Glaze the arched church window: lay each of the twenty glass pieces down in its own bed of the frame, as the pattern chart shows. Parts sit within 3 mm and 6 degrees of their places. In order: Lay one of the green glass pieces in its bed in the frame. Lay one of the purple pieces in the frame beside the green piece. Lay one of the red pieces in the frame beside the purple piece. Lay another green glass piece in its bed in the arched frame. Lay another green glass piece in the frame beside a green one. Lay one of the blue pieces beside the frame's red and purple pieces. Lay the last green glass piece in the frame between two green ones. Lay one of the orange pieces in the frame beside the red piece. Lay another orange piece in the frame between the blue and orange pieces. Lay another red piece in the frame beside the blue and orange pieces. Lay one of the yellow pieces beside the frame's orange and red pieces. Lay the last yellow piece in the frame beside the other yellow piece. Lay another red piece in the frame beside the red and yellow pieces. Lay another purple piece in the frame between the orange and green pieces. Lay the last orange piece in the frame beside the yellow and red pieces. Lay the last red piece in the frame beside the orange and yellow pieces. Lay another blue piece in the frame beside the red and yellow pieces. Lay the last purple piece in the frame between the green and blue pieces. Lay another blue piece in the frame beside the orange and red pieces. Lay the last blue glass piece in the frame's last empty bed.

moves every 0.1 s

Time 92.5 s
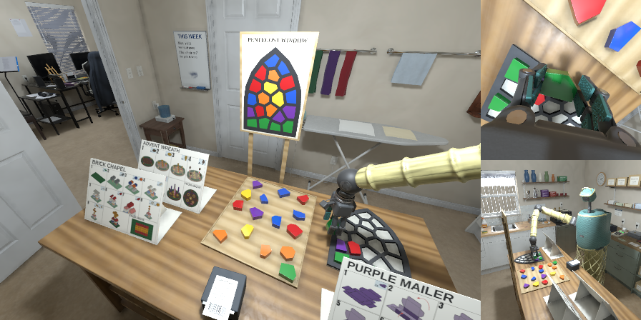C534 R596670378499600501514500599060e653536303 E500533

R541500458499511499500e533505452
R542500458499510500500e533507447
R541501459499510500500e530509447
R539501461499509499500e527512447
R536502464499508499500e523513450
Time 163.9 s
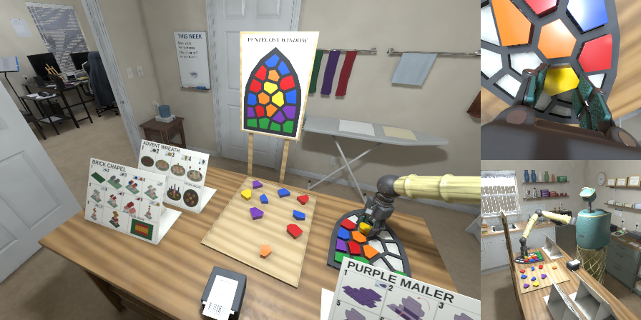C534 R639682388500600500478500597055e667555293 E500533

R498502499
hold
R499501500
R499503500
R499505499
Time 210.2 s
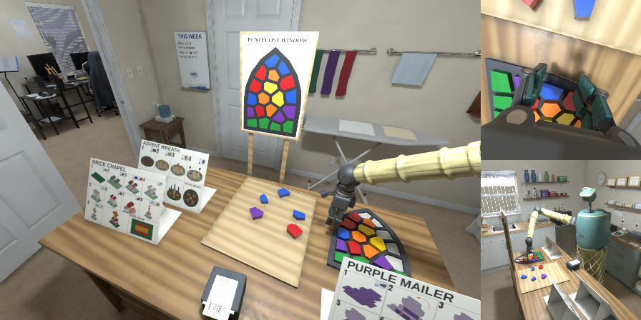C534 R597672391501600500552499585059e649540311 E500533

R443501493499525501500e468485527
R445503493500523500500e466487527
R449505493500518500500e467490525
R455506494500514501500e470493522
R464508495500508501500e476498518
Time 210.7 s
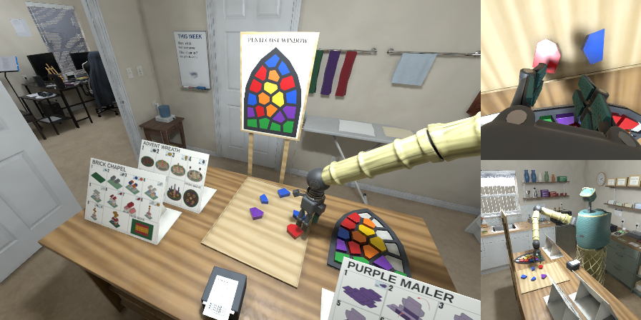C534 R568675387501600500581500559059e630533325 E500533

R474510497
R485511498
R493510499
R498508499
R499505500
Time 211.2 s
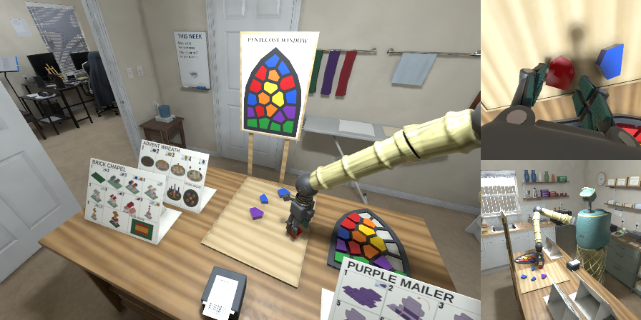C534 R560680386500600500582500557059e623535331 E500533

hold
R500500500
R500500500
hold
hold
R499503499
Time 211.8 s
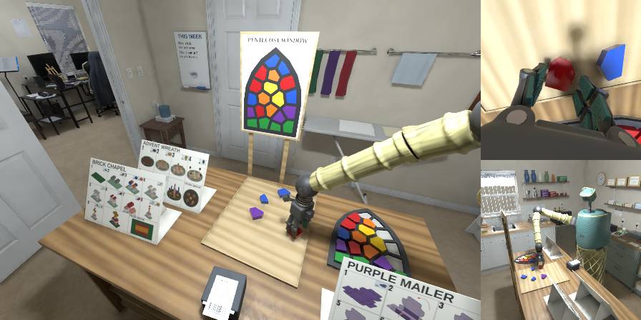C534 R560681386500600500582500557059e623535331 E500533

R499506499
R499508499
R499509500
R500508500
R500505499e502505501
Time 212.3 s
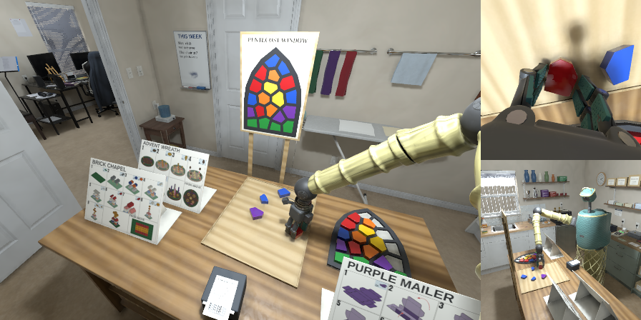C534 R560685386500600500582500557059e621537333 E500533

hold
hold
hold
R499500500500500500479
hold
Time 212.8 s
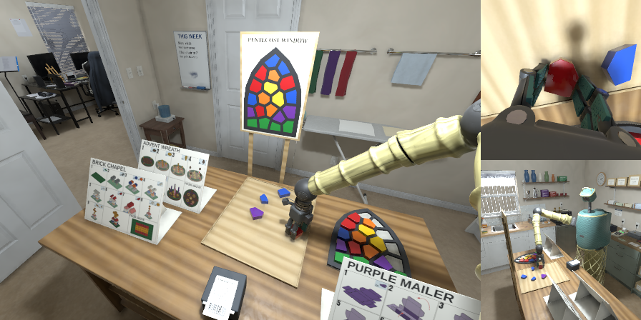C534 R560686386500600500582500557056e622538333 E500533

R500499500
hold
hold
hold
R499494500
R499488500
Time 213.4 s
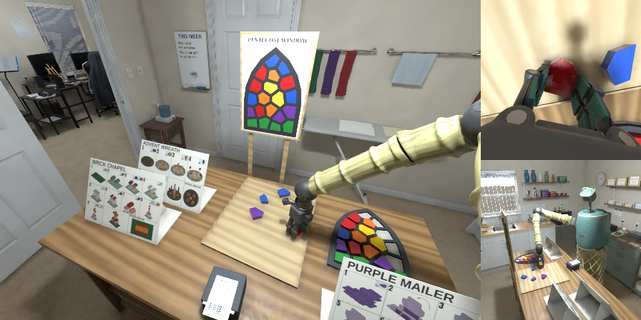C534 R560685386500600500582500557050e622537333 E500533

R500480500
R504474499
R519473499500497500500e522490479
R534477498500492500500e532496473
R547484498500489500500e538502469
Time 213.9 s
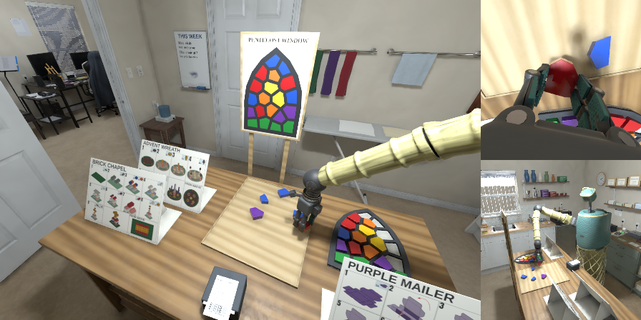C534 R568672386500600500579500562050e632532324 E500533

R554491499499486500500e539507468
R556495499499484500500e539511467
R557497498500482499500e537513467
R558499498501481499500e534514467
R557500498500481499500e530514469
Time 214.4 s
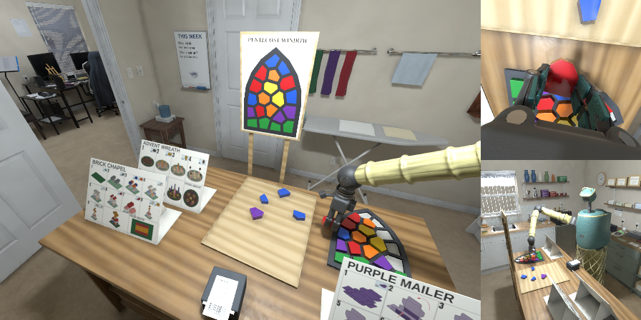C534 R599670385499600500556500583050e653538305 E500533

R558500499500480499500e529517469
R557499499500480499500e526517470
R558500498500481499500e524518470
R557500498501483500500
R557501499500484500500
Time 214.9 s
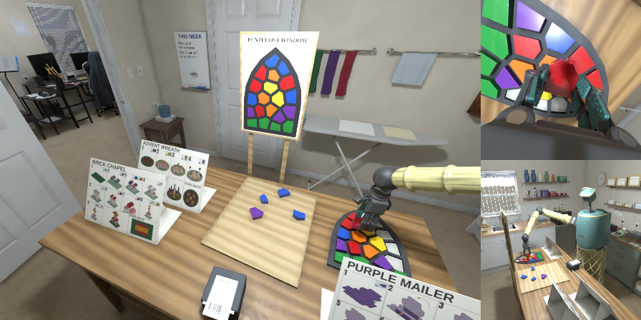C534 R632670385499600500522500598050e667548288 E500533

R555503499500486499500
R549507499500490499500e511515485
R542509499500493499500e509516489
R530513499e504511497
R517516500
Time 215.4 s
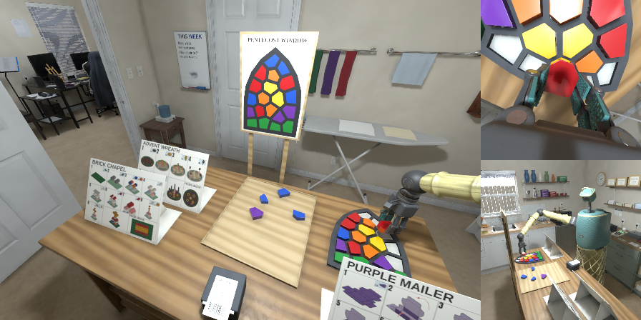C534 R657675384499600499505501600050e672556281 E500533

R506516500
R500511500
R497506499
R497502500
R497501500
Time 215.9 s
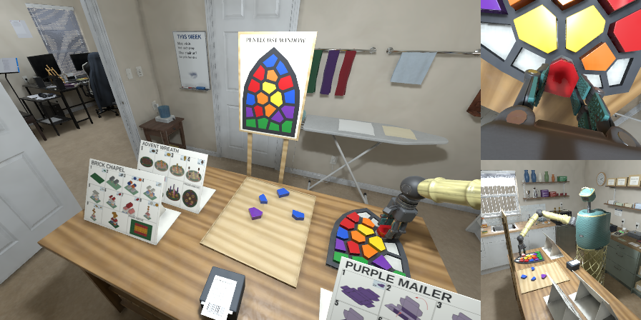C534 R658681384500600499505501600050e670557284 E500533

hold
hold
hold
hold
hold
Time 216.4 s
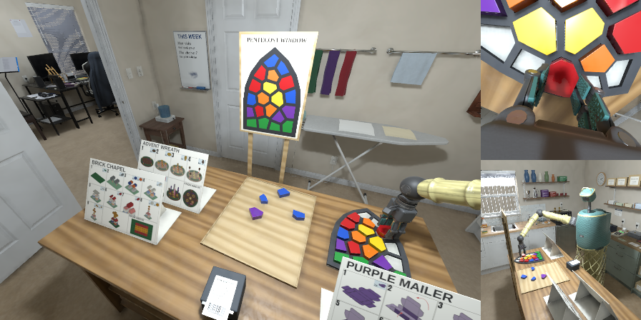C534 R658681384500600500505500600050e671557284 E500533

hold
hold
hold
hold
R499500500
